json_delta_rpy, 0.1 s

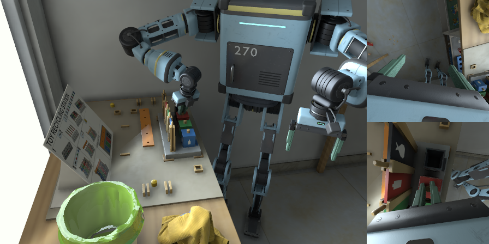R 212 -290 114, -21 -26 -94, -79 62 1, 12. L 535 227 269, 0 0 -100, 0 -100 0, 110. Base. Camera 1264 110 771, -79 -30 -54, -35 94 1

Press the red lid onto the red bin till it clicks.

{"right": {"position": {"x": 0.7, "y": -0.2, "z": -2.8}, "grip": 0.00}}
